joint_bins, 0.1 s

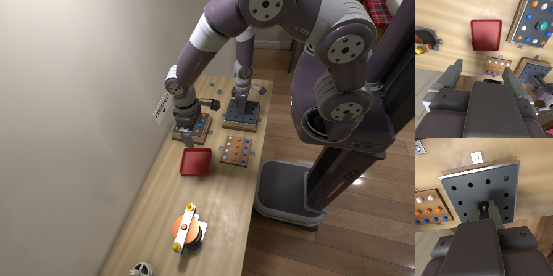R joints -24 39 32 107 -4 1 28, 343 -64 74, 1 0 -100, 0 -100 0, 23. L joints 7 21 27 92 0 40 -7, 457 238 244, 0 0 -100, 0 -100 0, 94. Torso joints 804. Base. Camera 226 624 800, 26 -54 -80, -95 -27 -12

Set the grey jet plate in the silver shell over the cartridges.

128 129 126 131 130 126 126 0 128 128 128 128 128 128 128 255 128 128 128 128
